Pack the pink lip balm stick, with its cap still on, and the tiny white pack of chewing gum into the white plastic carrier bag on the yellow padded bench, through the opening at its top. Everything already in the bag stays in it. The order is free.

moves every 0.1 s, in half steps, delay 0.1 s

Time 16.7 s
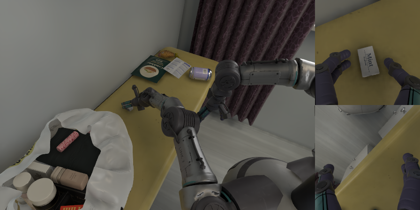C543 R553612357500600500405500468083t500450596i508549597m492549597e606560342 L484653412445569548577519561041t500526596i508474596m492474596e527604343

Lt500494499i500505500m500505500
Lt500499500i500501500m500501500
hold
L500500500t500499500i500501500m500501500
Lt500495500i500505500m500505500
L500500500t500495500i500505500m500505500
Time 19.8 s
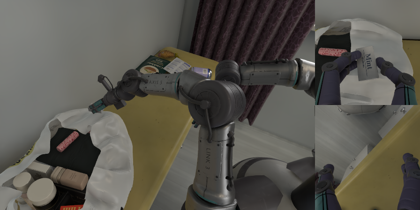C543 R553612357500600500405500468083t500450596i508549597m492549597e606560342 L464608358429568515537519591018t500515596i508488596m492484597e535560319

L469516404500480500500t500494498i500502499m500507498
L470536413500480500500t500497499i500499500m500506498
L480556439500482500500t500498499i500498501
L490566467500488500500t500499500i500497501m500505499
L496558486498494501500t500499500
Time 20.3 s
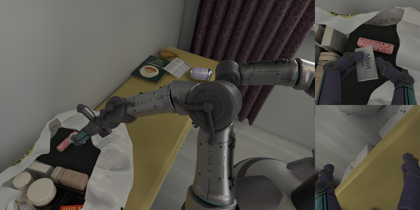C543 R553612356500600500405500468083t500450596i508549597m492549597e606560342 L457617336427569503521518596017t500515596i508490595m492483597e534559317

L498542496t500499500m500503500
L500524500t500499500i500501500m500501500
Lt500499500m500499500
Lt500500499i500501500
Lt500501500i500499500m500499500
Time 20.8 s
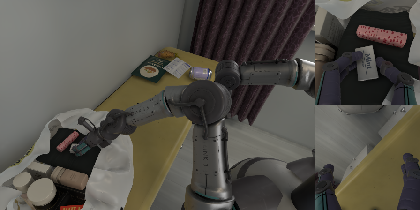C543 R553612357500600500405500468083t500450596i508549597m492549597e606560342 L457625335427568501519519596019t500516596i508489596m492482597e532564324

Li500498500m500499500
L500500500t500503500i500496500m500497500
Lt500505500i500492501m500495500
Lt500505500i500492501m500496500
Lt500504500m500499500
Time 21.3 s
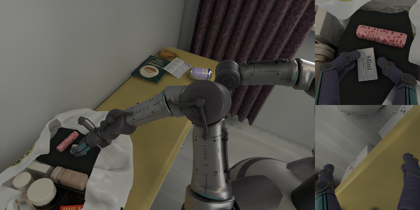C543 R553612357500600500405500468083t500450596i508549597m492549597e606560342 L457625335427568501519519596026t500519596i508484596m492479597e532564324

hold
L500494500i500498500
L500464500
L502432504t500501500i500498500m500499500
L506412515t500505500i500495500m500495500e511464451
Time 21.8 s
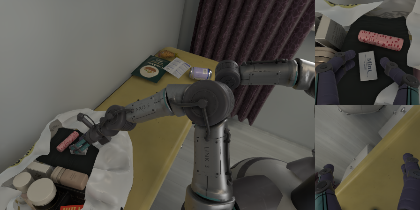C543 R553612357500600500405500468083t500450596i508549597m492549597e606560342 L457620335427568501519519596032t500522596i508479597m492479597e533562322

L512406532t500506500i500493500m500494500e511470456
L518414556
L525432572
L526452574
L523468562
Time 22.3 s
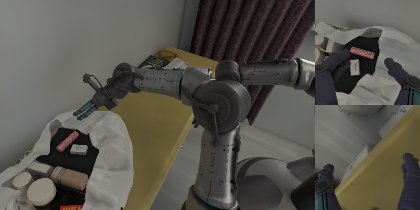C543 R553612357500600500405500468083t500450596i508549597m492549597e606560342 L461598349427568501519519596044t500528596i508473597m492473597e536557315

L513484536
hold
hold
hold
hold
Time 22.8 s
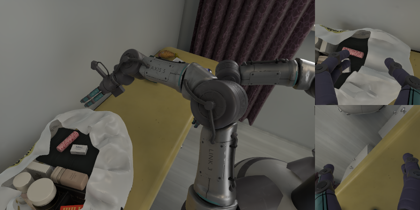C543 R553612357500600500405500468083t500450596i508549597m492549597e606560342 L464595355427568501519519596044t500528596i508472597m492473597e536559318

hold
hold
hold
hold
hold
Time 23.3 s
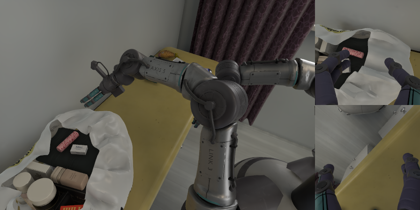C543 R553612357500600500405500468083t500450596i508549597m492549597e606560342 L464595355427568501519519596044t500528596i508472597m492473597e536559318

done
